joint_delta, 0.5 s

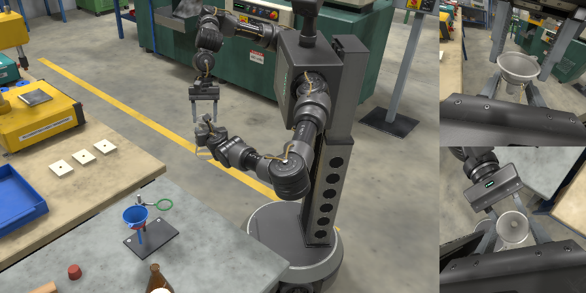R joints 111 -10 -89 86 -65 17 -76, 441 180 212, 0 38 -93, 100 0 0, 64. L joints 72 72 -90 129 -10 14 -110, 442 175 166, 25 -93 -26, -97 -26 0, 51. Torso joints 711. Camera 412 1394 955, -2 -81 -58, -100 2 0

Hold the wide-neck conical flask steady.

R503502502501498504500517 L500500500500500500500491
